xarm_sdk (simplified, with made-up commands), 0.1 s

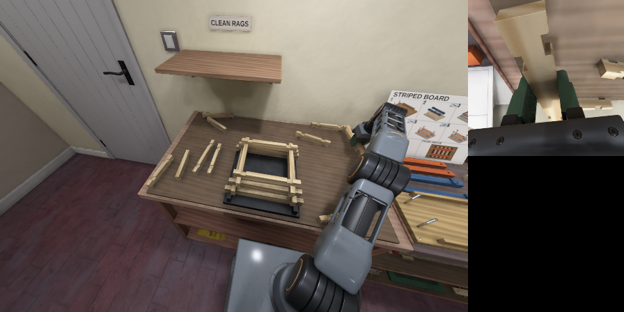R 667 -285 893, 26 -3 -97, -9 99 -5, 29. Base. Camera 18 182 1398, 66 13 -74, 20 -98 0
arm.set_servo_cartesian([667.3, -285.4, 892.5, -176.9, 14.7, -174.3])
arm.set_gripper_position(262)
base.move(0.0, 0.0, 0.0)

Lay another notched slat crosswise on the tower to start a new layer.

arm.set_servo_cartesian([647.0, -260.7, 936.0, -170.8, 13.9, -173.4])
arm.set_gripper_position(0)
